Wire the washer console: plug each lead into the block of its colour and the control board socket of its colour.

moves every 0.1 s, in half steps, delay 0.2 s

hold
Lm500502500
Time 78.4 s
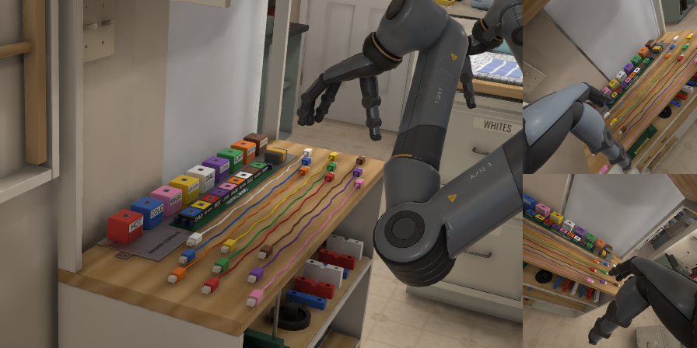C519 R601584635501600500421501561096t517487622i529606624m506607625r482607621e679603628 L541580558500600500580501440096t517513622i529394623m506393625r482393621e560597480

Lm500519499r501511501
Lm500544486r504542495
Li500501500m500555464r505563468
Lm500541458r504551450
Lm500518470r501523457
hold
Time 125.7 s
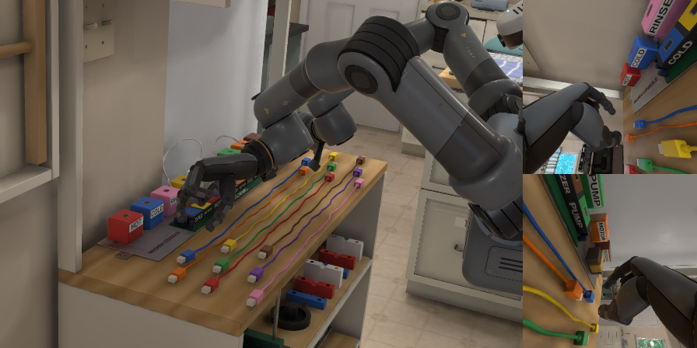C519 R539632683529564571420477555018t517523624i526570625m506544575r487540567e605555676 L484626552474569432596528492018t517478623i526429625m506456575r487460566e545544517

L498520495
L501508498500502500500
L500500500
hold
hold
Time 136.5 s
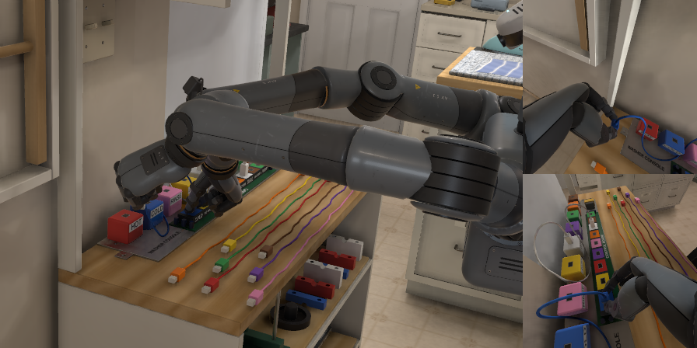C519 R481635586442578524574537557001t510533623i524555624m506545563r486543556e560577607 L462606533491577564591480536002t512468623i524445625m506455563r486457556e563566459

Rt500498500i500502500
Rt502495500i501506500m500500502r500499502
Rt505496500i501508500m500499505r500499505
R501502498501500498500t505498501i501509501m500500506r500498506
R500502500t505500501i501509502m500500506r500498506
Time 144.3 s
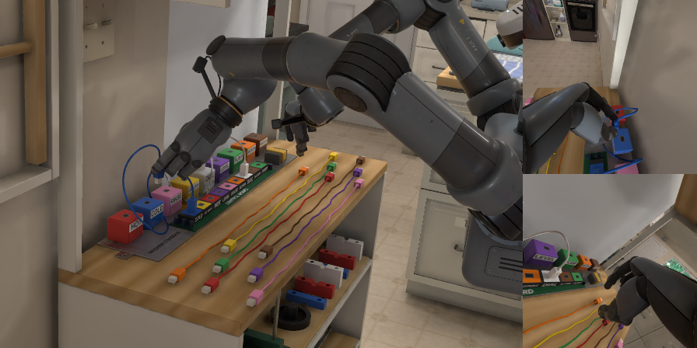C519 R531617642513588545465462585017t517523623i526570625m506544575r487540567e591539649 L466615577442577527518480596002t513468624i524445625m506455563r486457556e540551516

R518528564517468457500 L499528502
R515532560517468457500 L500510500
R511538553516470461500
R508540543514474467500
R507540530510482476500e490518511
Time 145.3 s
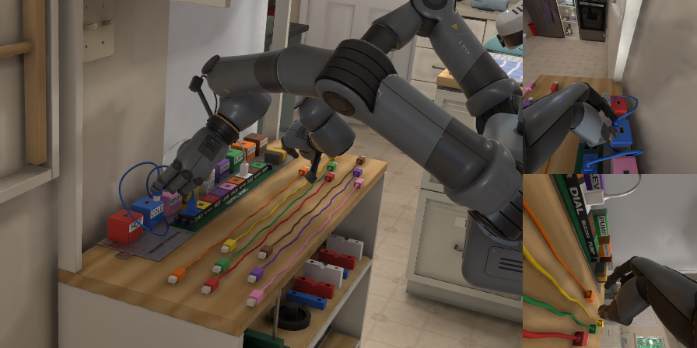C519 R536633665529564571420477555017t517523623i526570625m506544575r487540567e592544658 L466622579441577525515480597002t513468624i524445625m506455563r486457556e539553520

L500500500502498501500
L487500506504490499500
L477498511507484498500
L477504511505484498500
L485510507504488499500
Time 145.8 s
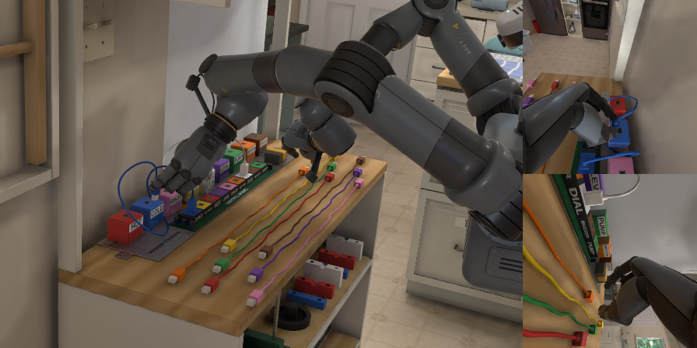C519 R536632665529564571419476554017t517523623i526570625m506544575r487540567e592544658 L464622579440577524511477597002t513468624i524445625m506455563r486457556e538554521

L492510504
L498508499
L500508500500500500500
L500508500503498499500
L501506498505498498500
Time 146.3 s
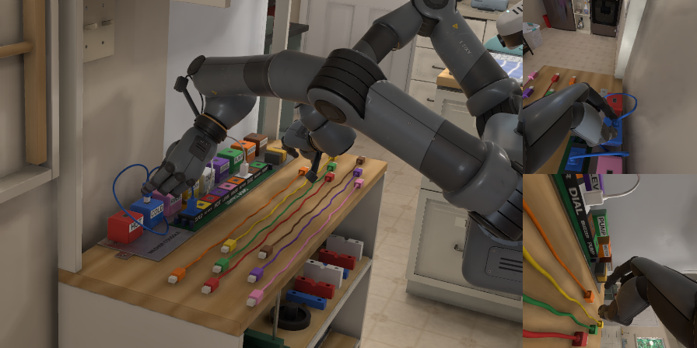C519 R536632665529564571420476554017t517523623i526570625m506544575r487540567e592544658 L461624580440577522503475597002t513468624i524445625m506455563r486457556e536558525

L499506497507496498500
L500508500503496499500
L499508504497498501500
L497510501501498498500
L496510499506498496500
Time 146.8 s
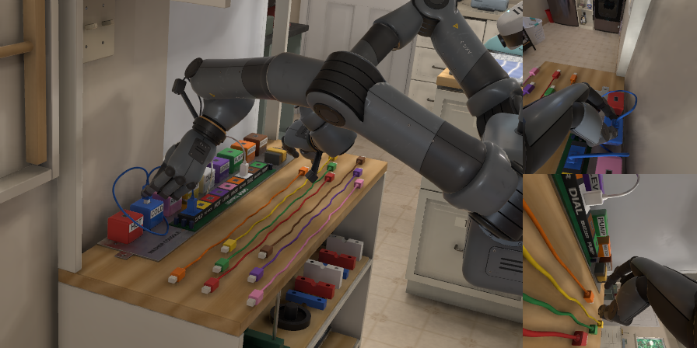C519 R536632665529564571420476554017t517523623i526570625m506544575r487540567e592544658 L461625580439576523501472596002t513468624i524445625m506455563r486457556e536558524

L498506499
L500504500498502499500
L501504503496502501500
hold
hold
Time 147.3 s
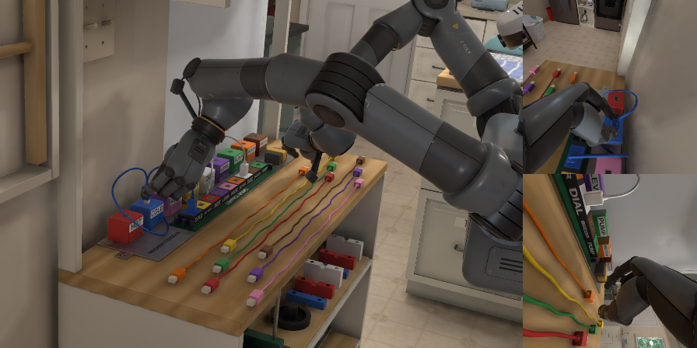C519 R536632665529564571420476554017t517523623i526570625m506544575r487540567e592544658 L461625580440576523500471596002t513468624i524445625m506455563r486457556e536559524

hold
L500506500511490498500t509469487i498529485
L499510497522482493500t509467485i498531483
L496512499522482493500t509467485
L496512501517484493500i498531482
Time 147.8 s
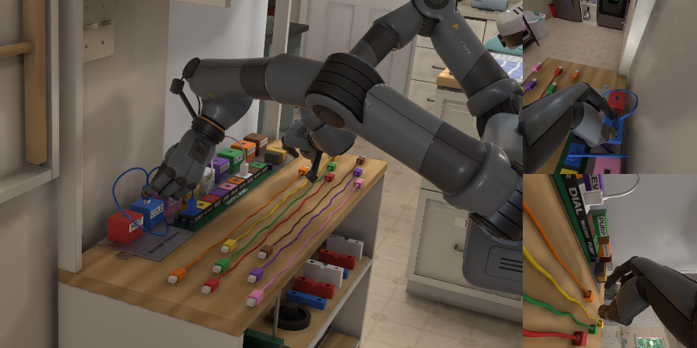C519 R536632665529564571420476554017t517523623i526570625m506544575r487540567e592544658 L461625580440576525493464593001t512467623i524445625m506455563r486457556e535560523

L495512502513484492500
L495514502513484492500
L494522498516490491500
L496526494516498491500
L498528495
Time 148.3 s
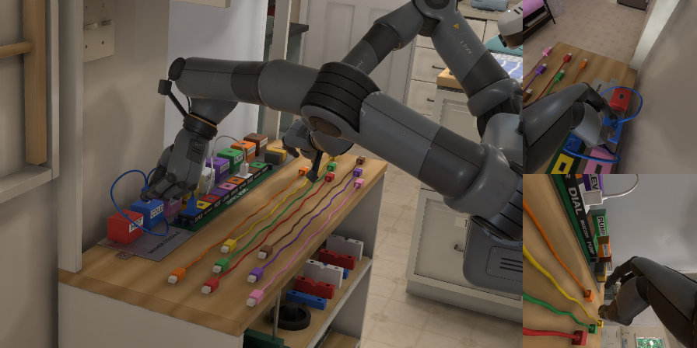C519 R537632665529564571420476554017t517523623i526570625m506544575r487540567e592544658 L461626580440575527479453586000t509466622i524445625m506455563r486457556e534562522

L498528499498500499500t515468486
L499522504488500504500t517466486i498525485
L500520506483500505500
L495522507487500502500
L494524506492500499500
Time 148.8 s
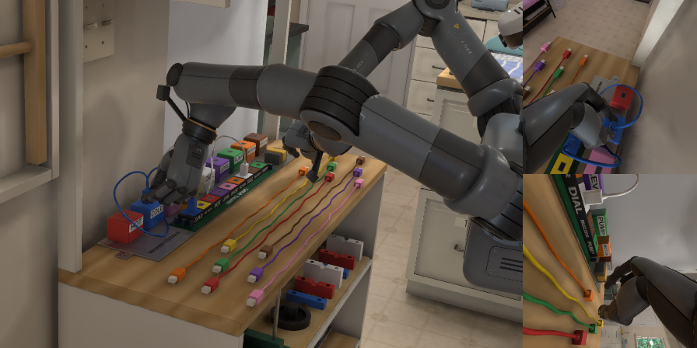C519 R537632665529564571420476554017t517523623i526570625m506544575r487540567e592544658 L461628580440575528479452585000t507468622i524449623m506455563r486457556e533563520

L490526503499502497500t513468487i498527484
L487528500506502494500
L488530498512500491500
L491528497511500493500
L496516501499500497500
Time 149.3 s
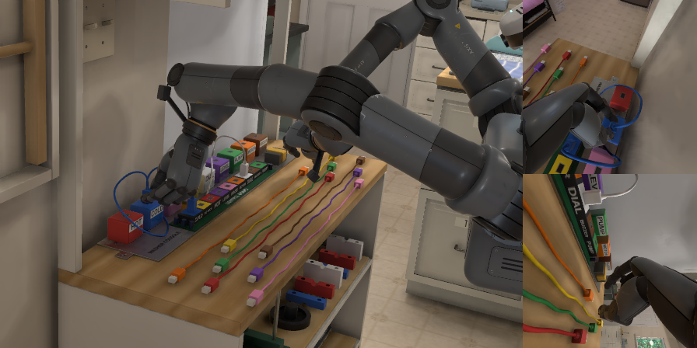C519 R537632665529564571420476554017t517523623i526570625m506544575r487540567e592544658 L461628580440575528479451585000t506468622i524451623m506455563r486457556e533563521

L500506506487500502500
L502504507
hold
L501506504498502499500
hold
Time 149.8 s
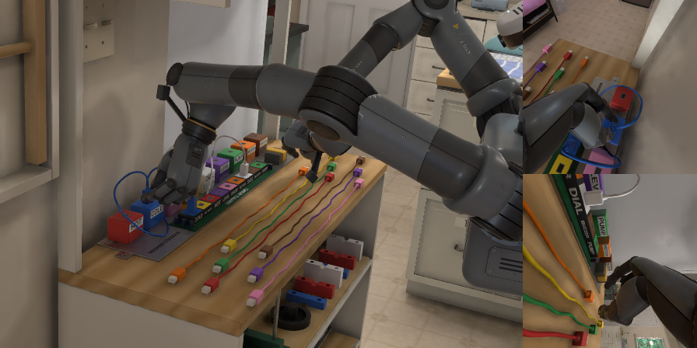C519 R536632665529564571420476554017t517523623i526570625m506544575r487540567e592544658 L461628579440576526478453585000t505469622i524451623m506455563r486457556e533563521

Lt514469489i498524486
L502502505497502501500t513471490i498521487
L504500506496502501500t513473491i498520488
L504500506t513475492i498519489
Lt513476493i499519490
Lt512477493
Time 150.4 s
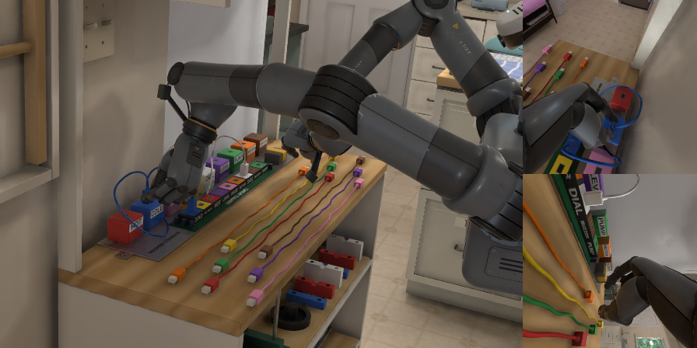C519 R536632665529564571420476554017t517523623i526570625m506544575r487540567e592544658 L461628580440576525479455586000t506468622i524450623m506455563r486457556e534563522

Li499518490
Lt509483496i499514493
Lt503494499i499505498
Lt500501500i500499500
Lt500501500i500499500
Lt500502500i500499500
Lt501502500i500499500
Lt503505500i501493500m500500502r500501502
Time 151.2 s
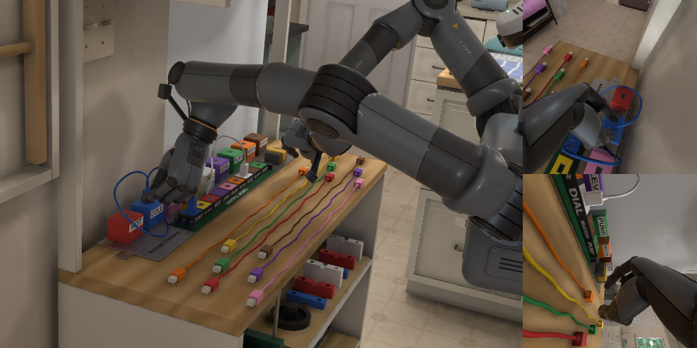C519 R536632665529564571420476554017t517523623i526570625m506544575r487540567e592544658 L461628580440576525479455587003t505470622i524446624m506455563r486457556e534563522

Lt506504501i501488500m500501505r500501505
Lt508501501i501488500m500500506r500501505
Lt507499501i501492500m500500506r500501505
L501500498m500500506r500501505
L499494497492508504500t503499500i500495501r500501505
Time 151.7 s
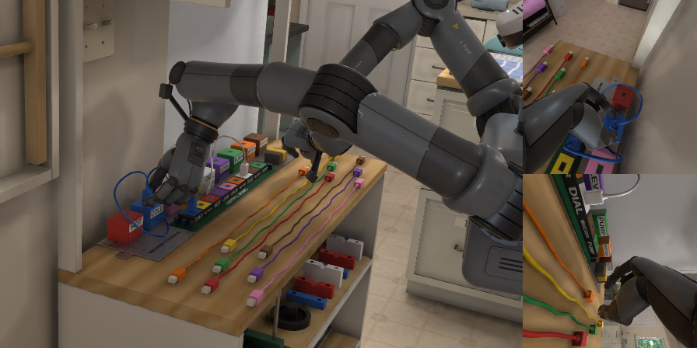C519 R536632665529564571420476555017t517523623i526570625m506544575r487540567e592544658 L461628580440576525479455587012t513474623i525436624m506455570r487458562e534563522

L498486499485518505500t503499500m500501503
L499480502483524507500t503498500i500499501
R501500498 L500478500483524507500t503498500i500502501
L502482501481524506500t501499500i500503500
L499482502481524506500e513478507
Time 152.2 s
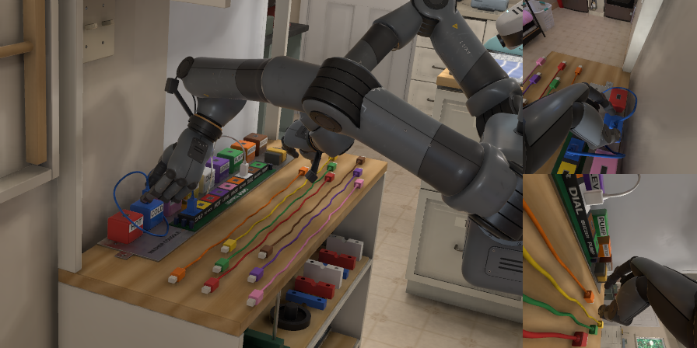C519 R536632665529564571420476554017t517523623i526570625m506544575r487540567e592544658 L461624580440576525495465594012t517472624i525432625m506456575r487459566e535559522

R499500502 L500482506483524507500t499500500
L500482506485522507500
L501488503490514505500
hold
hold
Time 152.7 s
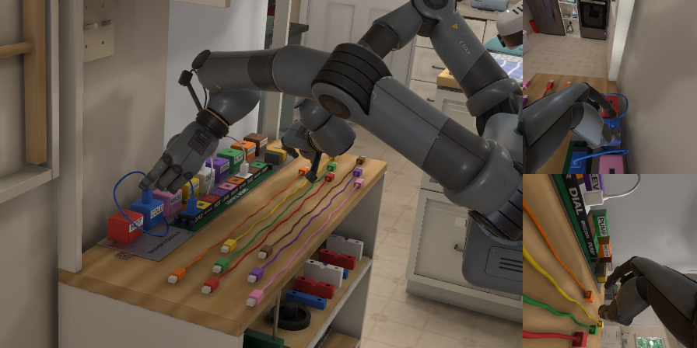C519 R536632665529564571420476554017t517523623i526570625m506544575r487540567e592544658 L461620581441576526515479597010t517472624i525434625m506456575r487459566e538555523

hold
Lt500497500i500502500
Lt500495500i500504500
Lt500495500i500504500
Lt500495500i500505500
Lt500495500i500505500
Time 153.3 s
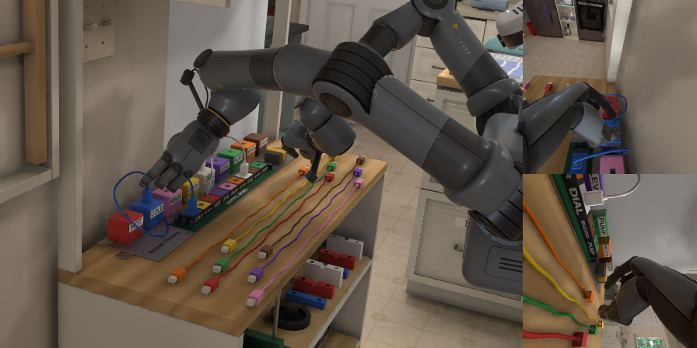C519 R536632665529564571420476554017t517523623i526570625m506544575r487540567e592544658 L461620581441576526516479597005t517468624i525438625m506456575r487459566e538555523

Li500505500
L500500500t500497499i500503499
Lt501489496i499510496m500500498r500500498
Lt500497499i500503499m500499500r500501500
L500502500t501491497i499510497m500500498r500500498
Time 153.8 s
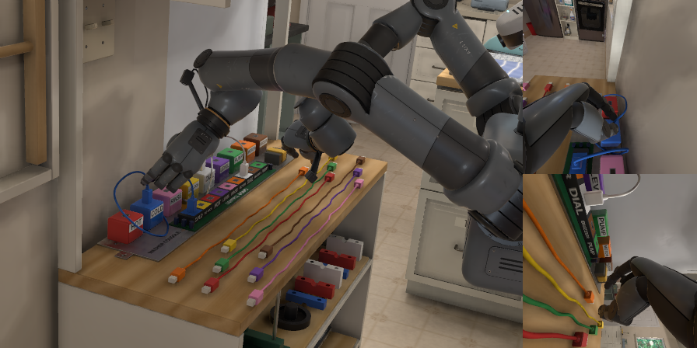C519 R536632665529564571420476554017t517523623i526570625m506544575r487540567e592544658 L461620581441576526516479597000t517462623i524444624m506456574r487459566e538555523

L500506500t502482493i499518492m500500497r500500497
L500510500t502479491i498521489
L500516500t502482492i499518491m500500497r500500497
R500500500 L497522501t501485494i499514493m500500497r500500497
L496526501t501488496i499512495m500500497
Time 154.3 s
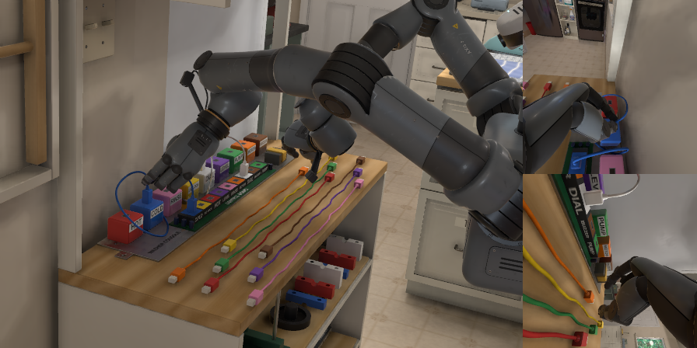C519 R536632665529564571420476554017t517523623i526570625m506544575r487540567e592544658 L461621582440576526516479597000t517459622i524448623m506456570r487460562e538555523

L494528498499500497500t501489496i499510495m500500497r500500497
L493532495t502490496i499509496m500500497
L496534494t502493498i500504499m500500497r500499497
L498536495t502498500i500499501m500499498r500499499
L499538496m500500501r500499501
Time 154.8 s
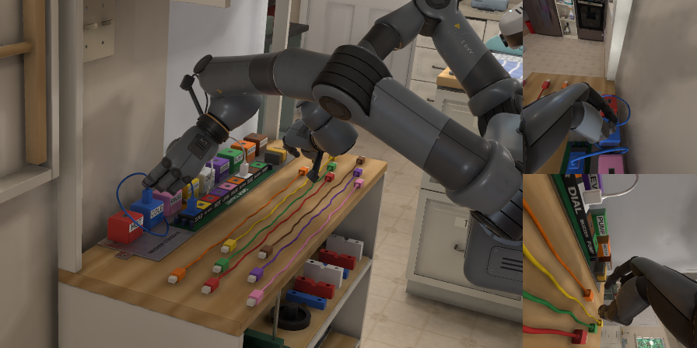C519 R537632665529565571420476554017t517523623i526570625m506544575r487540567e592544658 L461622582440575526516479596000t515460622i524451622m506456565r487459558e537556523

L503538499m500500502r500500502
L501536503m500500503r500500502
L501536504
L498536506
L497534503
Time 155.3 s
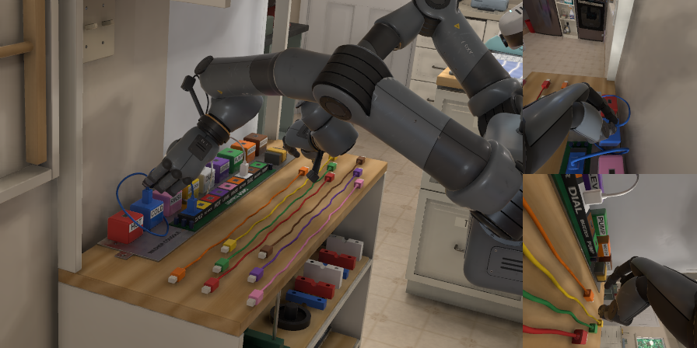C519 R537632665529564571420476554017t517523623i526570625m506544575r487540567e592544658 L461622581439575526516479596000t515461623i524452622m506456567r487459559e537556523

L497522501m500500499
L501512498r500500499
L501510498t502496499m500500498
L501510498
Lt502497499i500497501
Lm500500501
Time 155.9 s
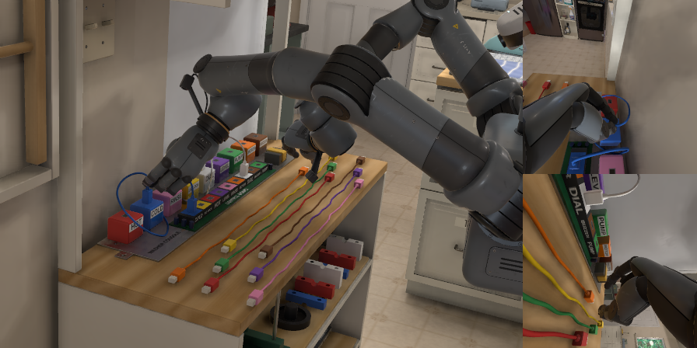C519 R536632665529564571420476554017t517523623i526570625m506544575r487540567e592544658 L461622581440576526516479597000t515460623i524452622m506456567r487458559e537556523

L500512500t502498500i500496502r500500501
L499518502t503497499i500498501
L497526503t503493498i500501500r500499500
L496532501t503495499i500500501m500500498r500499498
L494538498t502498500i500497502m500500499r500500499
L495542496t502497499i500497501
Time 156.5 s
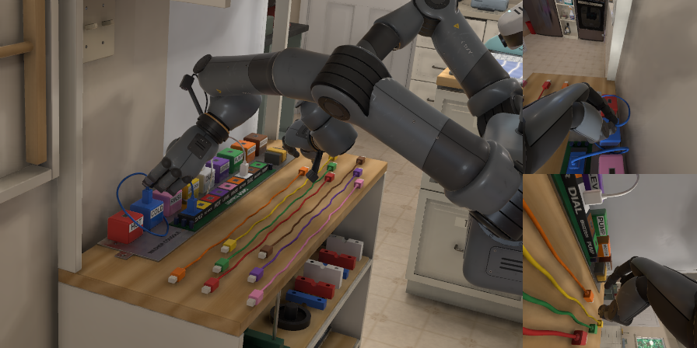C519 R537632665529564571420476554017t517523623i526570625m506544575r487540567e592544658 L461622582440576526516479597000t515460622i524452622m506456567r487458560e537556524

L497546497i500496502m500500501r500501501
L499546497t502497500i500495502m500500502r500501502
L502546501t503496500i501496502m500500503
L501546503t503494499i500497501m500500501r500500501
L501546504t502496499i500496502
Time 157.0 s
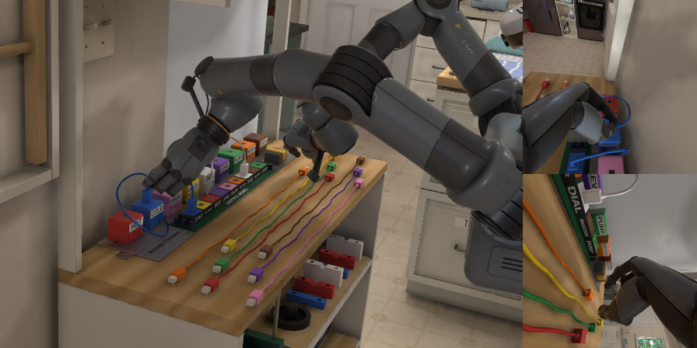C519 R537632665529565571420476554017t517523623i526570625m506544575r487540567e592544658 L461622581439574527516479596000t514462623i523454621m506456567r487459559e537556523

L498546506t502497499i500495502
L496544505t502498500m500500501r500500501
L497528501t502498500i500494502
L500512500m500501502r500500502
L501508498
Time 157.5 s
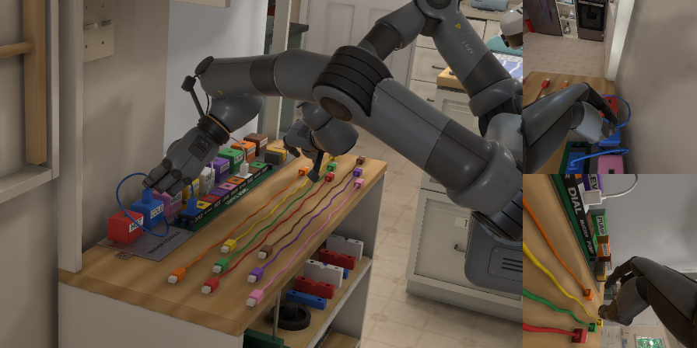C519 R537632664529564571420476554017t517523623i526570625m506544575r487540567e592544658 L461622581438574526516479596000t515461623i524453622m506456568r487459560e537557524

hold
Lm500500501
Lt502501501i500494503r500501501
Lm500500502
R498502499 L501512498t503504501i501492503r500500502
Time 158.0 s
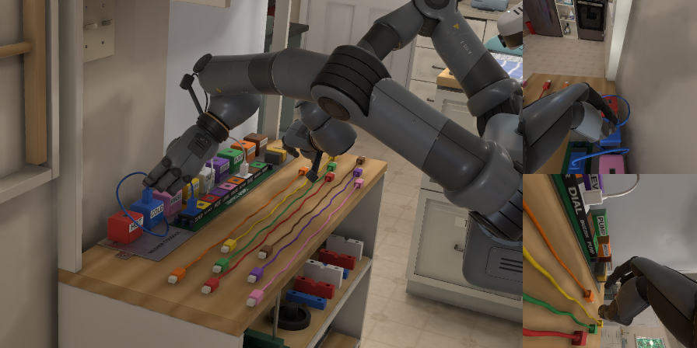C519 R536632665529564571420476555017t517523623i526570625m506544575r487540567e592544658 L461622582440576526516479597000t515460623i524451622m506457570r487459563e537556523

Lt502509501i501487503m500500503r500500503
Lt502512500i501484503m500500503r500500503
Lt503513500i502482503
L500510500t502510500i501482503
R500500500 Lt501503500i501494500
Li500501500
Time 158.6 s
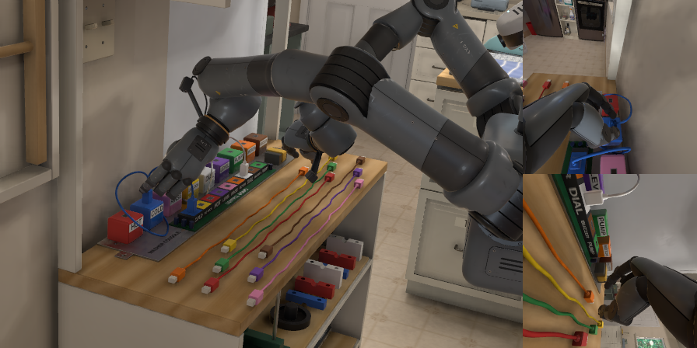C519 R536632665529564571420476554017t517523623i526570625m506544575r487540567e592544658 L461623581441577526516480597009t517472623i525436625m506457574r487460566e537556523

Lt500499500
L500488500
L501478498
L501480498
L502492501
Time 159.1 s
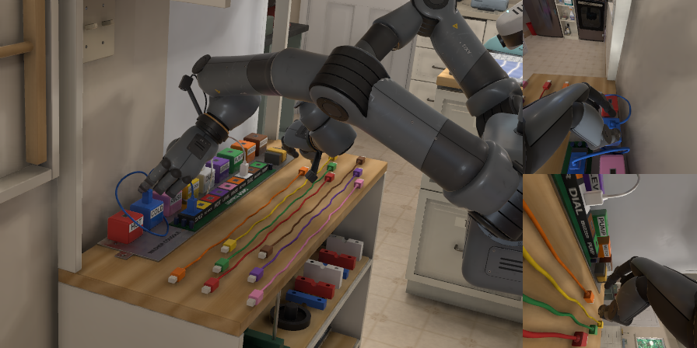C519 R536632665529564571419476554017t517523623i526570625m506544575r487540567e592544658 L461622581441577526516480597011t517473623i525435625m506457574r487460566e537556523

hold
hold
L502496501t499503500i500496500
L505488498t500504500i501495500
L516478491
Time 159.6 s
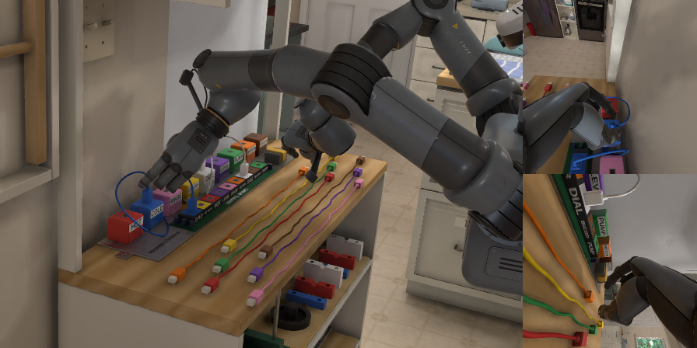C519 R536632665529564571420476554017t517523623i526570625m506544575r487540567e592544658 L461620581441577526516480597012t517474623i525434625m506457574r487460566e538555523

L528472480
L545462461496502499500t500501500
L554456443491506495500
L550462437479516488500e533462442
L540474440464528483500
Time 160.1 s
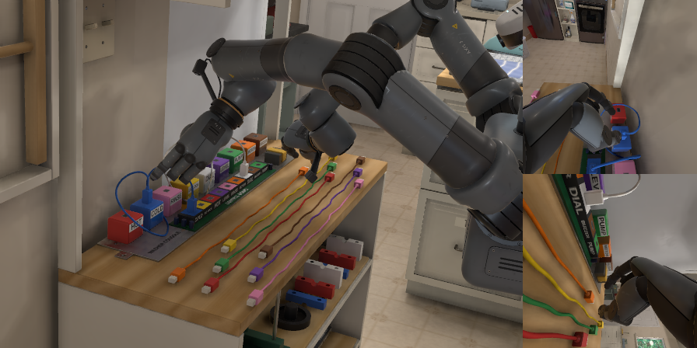C519 R536632665529564571420477555017t517523623i526570625m506544575r487540567e592544658 L469612575442577525517481597017t517477623i526430625m506457574r487460566e541550516

L529486447454532480500
L523494451454534480500
L518498453454534480500
L515502457454532480500
L512508460454532480500
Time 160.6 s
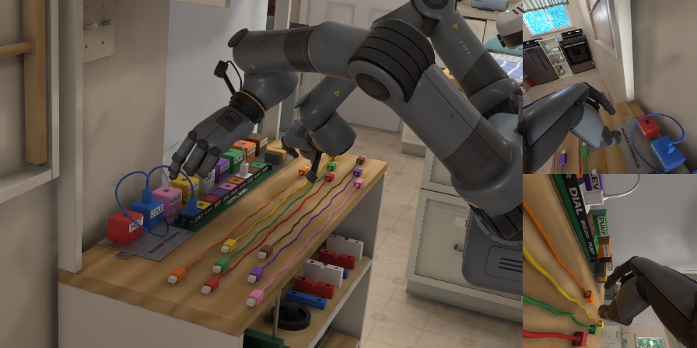C519 R536632665529564571420476554017t517523623i526570625m506544575r487540567e592544658 L479607558461592506545514588017t517477623i526430625m506457574r487460566e549542503

L509510463456534480500
L508514465456534480500
L506518466454534480500
L505520468454534480500
L504524472456534480500e496506492
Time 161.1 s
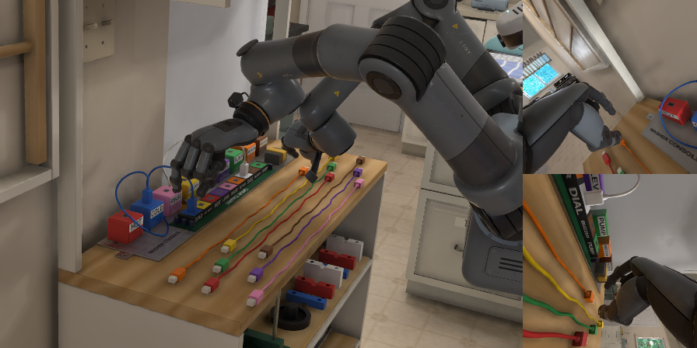C519 R536632665529564571420476554017t517523623i526570625m506544575r487540567e592544658 L482610548474594479571533562017t517477623i526430625m506457574r487460566e551541500

L501530473456534480500e492510493
L499534472456534480500e491510497
L500540475454534480500e486518493
L499544478455534482500e484520497
L498546482457532483500e482518502
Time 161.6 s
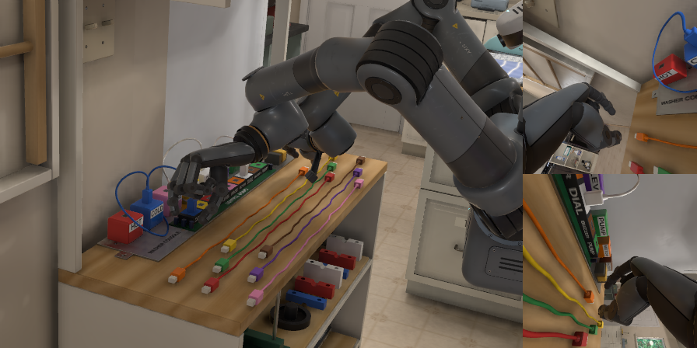C519 R536632665529564571420476554017t517523623i526570625m506544575r487540567e592544658 L482619538479581445592535516017t517477623i526430625m506457575r487460566e549543499

L499548485463528485500e478522501
L500548489474520489500e478524503
L498542493486512493500
L499526497
hold
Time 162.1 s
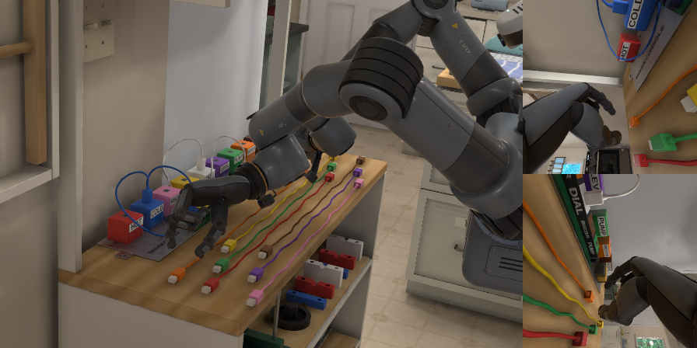C519 R536632665529564571420476554017t517523623i526570625m506544575r487540567e592544658 L481630534473565428596524486017t517477623i526430625m506457575r487460566e544549500

hold
hold
R498516499t500505500i500496500 L496514499500502500500t500496500i500505500
R498532499500502500500 L492530499
R498538499t500505500i500496500 L492536499t500496500i500505500
R498534499t500504500i500496500 L496530501t500496500i500505500
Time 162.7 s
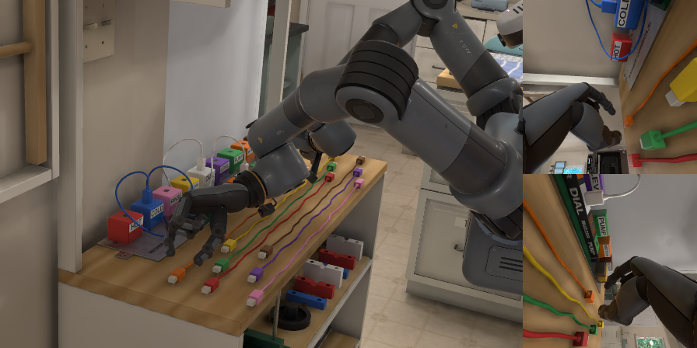C519 R536633665529564571420476555016t517523623i526569625m506544575r487540567e591544657 L481633534473564429596524485016t517477623i526431625m506457575r487460566e543550500

R500520500t500503500i500496500 L500518500i500505500
R500508500t500503500i500496500 Lt500497500i500505500
Rt502504500i500496500 Lt500497500i499505500
Ri500496500 Lt500497500i499505500
Rt502504500i500496500 Lt500501500i500502499
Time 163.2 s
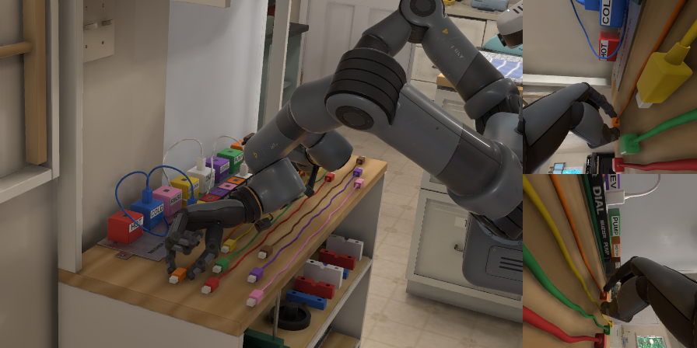C519 R536640664530564571420476555007t515530623i525562625m506544575r487540567e586548656 L480639534473564429596524485006t517470623i525439625m506457575r487460566e540553503

Rt502505500i500501500 Lt501497499i500505498
Rt502503499i500497499 Lt501493498i499508497m500500497r500500497
Rt503507498i500493498m500500498r500500498 Lt501495499i499504499
Rt503510497i499489497m500500497r500500497 Li500503499m500500497r500500497
R499496502t503512497i499488496m500500497 L499496502t502495499i500504498m500500497r500500497
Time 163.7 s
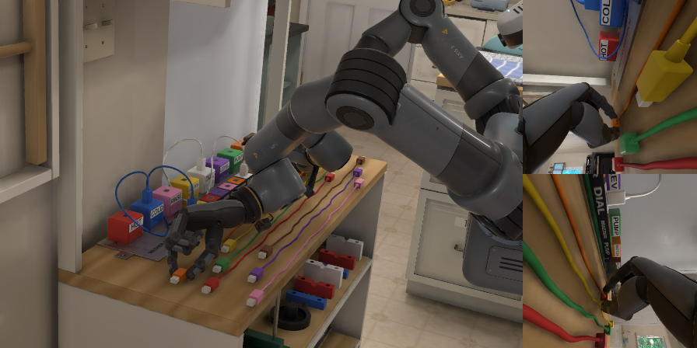C519 R536640664530564570420477555004t515532623i525560625m506544575r487540567e586548656 L480639534473565429596524485004t516470623i524442625m506457573r487460565e540553502

R499472502499500502500t504518494i499483493m500500497r500500497 L497472501t502491498i500508497m500500497r500500497
R497442503498502506500t504521493i498481491m500500497r500500497 L496442505506498502500m500500497r500500497
R490410503490510516500i498480491m500500497r500500497 L494412517518488508500m500500497r500500497
R483396507481516525500m500500497r500500497 L490398528530476512500i499509497m500500497
R477404517475520529500m500500497r500500497 L485406542537470515500m500500497r500499498
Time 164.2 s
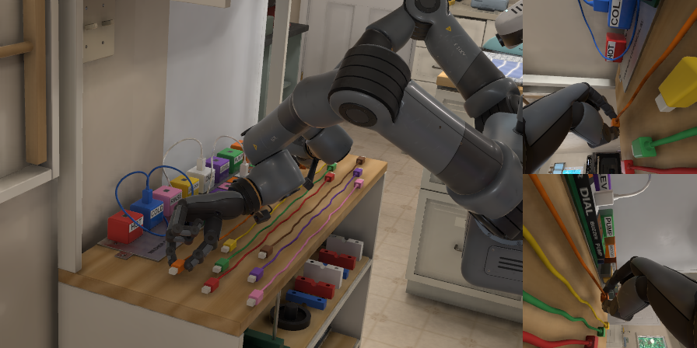C519 R535632665529566569422475557001t513533623i524557624m506544570r487540562e594543659 L479631535473566430596525487003t517469623i524442625m506457568r487460560e544549499

R474420525474522533500 L484420552540468518500
R477436530475522536500m500500497r500501498e551516543 L485438561542468519500
R482448534475522536500e547526546 L492450565542468519500t501491498i499509497m500499498r500499499
R489458538473522535500 L499460570542468519500t502488497i499511496
R492468542473520535500t507520493m500501498r500501499 L501468575542468519500t502486496i499513495m500499499r500499499
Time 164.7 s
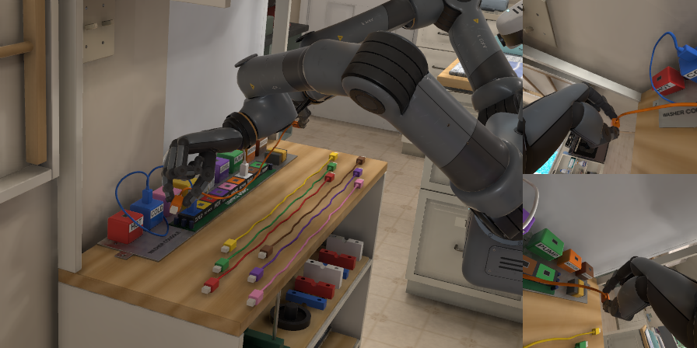C519 R529612669519585549440470575000t513534623i524557624m506544566r487541558e607542667 L476611547478583449590537521003t516469623i524442625m506456565r487459558e545546501

R496474543475520536500 L506476579542468519500t503485495i499515494
R499482544475522536500 L512482581542468519500t504483494i499517492
R502486547475522536500 L519488585543468517500t504481493i498519491
R508492549473522535500 L524494589543470517500t504482494e496506560
R511496548473520535500 L529498593542470519500t505482494
